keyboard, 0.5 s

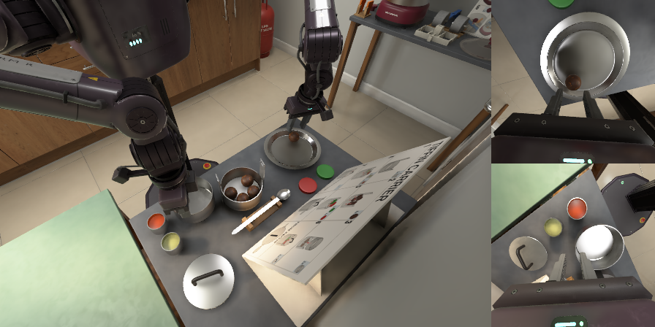R -157 501 269, 0 100 0, -20 0 98, 26. L 153 544 584, -12 98 14, -95 -7 -31, 39. Camera 612, -2 78 62, 100 3 0

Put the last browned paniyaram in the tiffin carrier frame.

L> f33 s1 z11
